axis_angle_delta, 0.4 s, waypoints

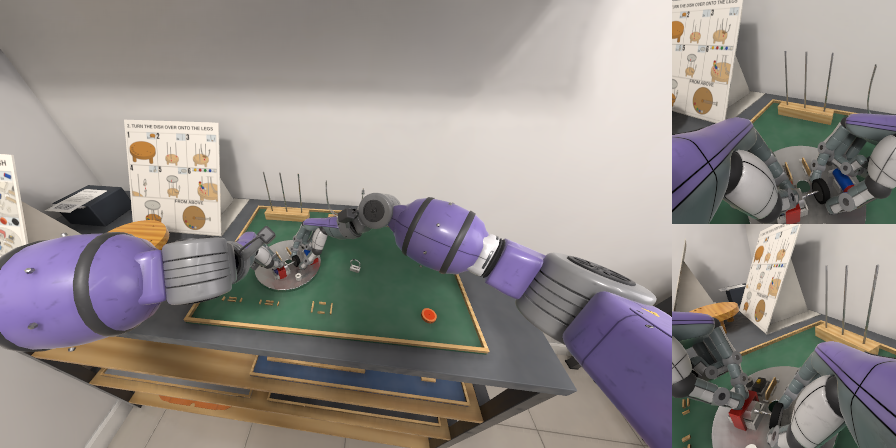R 541 86 35, -38 52 -76, 80 60 1, 12, tips 14 28 125, 15 65 126, 7 43 68, -10 41 61. L 511 129 55, 28 -42 -86, -84 -55 -1, 0, tips 18 -41 123, 17 -50 124, 6 -44 65, -10 -41 58. Base. Head 0 39. Camera 184 -1 426, 78 0 -63, 0 -100 0

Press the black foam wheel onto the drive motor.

right position: 0.1 0.1 -0.1; rotation: -0.25 0.96 -0.16 0.1; gripper: 0.0; thumb: 0.1 0.7 -0.1; index: 0.1 -0.6 -0.1; middle: 0.0 0.0 0.0; ring: 0.0 0.0 -0.1
left position: 0.0 0.1 -1.0; rotation: 0.48 0.66 -0.57 0.8; gripper: 0.0; thumb: -0.1 -1.3 -0.4; index: 0.2 1.1 -0.5; middle: 0.0 -0.1 -0.2; ring: 0.0 -0.1 -0.1
base: 0.0 0.0 0.0
head: 0.1 0.0
